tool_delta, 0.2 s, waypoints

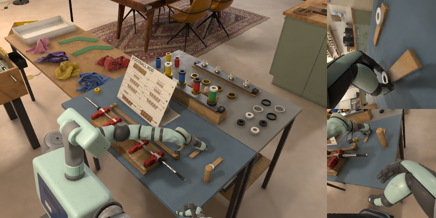R 76 977 563, -72 52 45, 68 42 60, 39, tips 13 13 104, 20 65 105, 6 65 105. L 207 1084 986, 22 78 58, -93 0 36, 15, tips 13 -19 104, 13 -57 105, 5 -37 60. Base. Camera 1089, 0 64 77, 100 0 0

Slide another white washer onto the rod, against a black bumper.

R500500500500500500500t500500500i500501500m500500500 L500500500500500500485t501489498i502511497m500500497 B500500500
